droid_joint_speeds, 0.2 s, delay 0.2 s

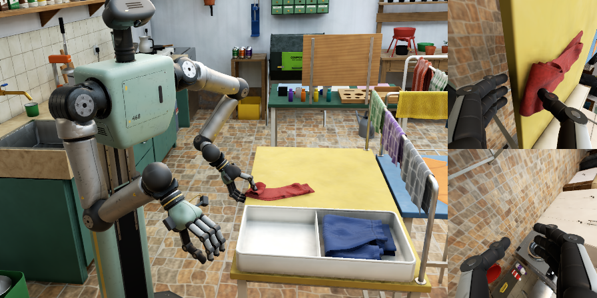R joints 7 5 -7 125 40 -90 -32, 579 -263 222, 66 0 -75, 75 0 66, 40, tips 0 -30 145, 23 28 147, 0 28 147, -23 28 147. L joints 26 72 -128 121 78 -43 -118, 256 412 1, 64 23 -73, 69 23 68, 51, tips 0 36 145, 23 -33 147, 0 -33 147, -23 -34 147. Torso joints 815. Base. Camera 1162 -954 869, -56 74 -37, 81 59 -4

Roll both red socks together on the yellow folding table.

[0.01, 0.02, -0.01, 0.01, 0.00, -0.02, 0.02, 0.68, 0.000, 0.000, 0.000, 0.000, 0.000, 0.000, 0.000, 0.000, 0.000, 0.000, 0.000, 0.000, -0.22, -0.01, 0.15, 0.01, 0.09, 0.12, -0.13, 0.71, 0.000, -0.008, 0.001, 0.000, 0.000, 0.000, 0.000, 0.000, 0.000, 0.000, 0.000, 0.000, -0.007, 0.000, 0.000, 0.00]
